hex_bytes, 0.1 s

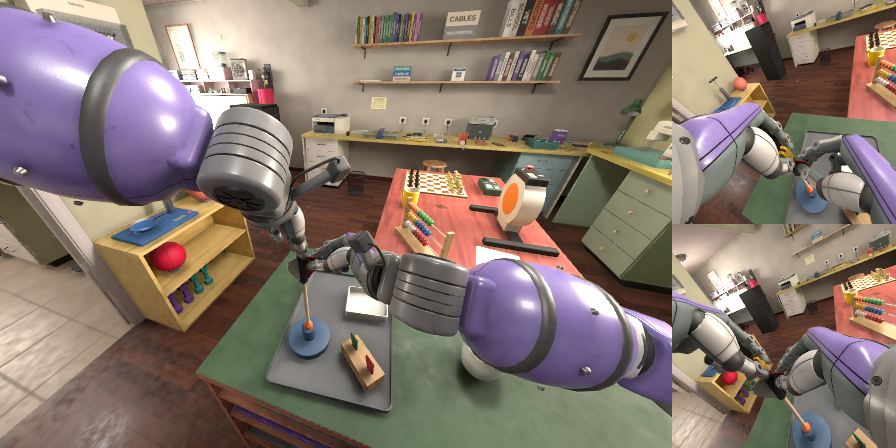R -39 278 311, -81 54 23, 28 0 96, 0, tips 16 42 124, 23 53 124, 6 54 125, -10 40 64. L -64 245 316, 21 97 10, 40 0 -91, 10, tips 15 -33 124, 24 -57 126, 7 -59 125, -10 -40 62. Base. Camera 1311, 0 53 85, 100 0 0

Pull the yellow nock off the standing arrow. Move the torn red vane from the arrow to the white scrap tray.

7E880080A800800800FED8008008008008008008008008008008007F080A8007DB800800800FFF8077E27F27FF8127FA80080E7F98008007EA800800800
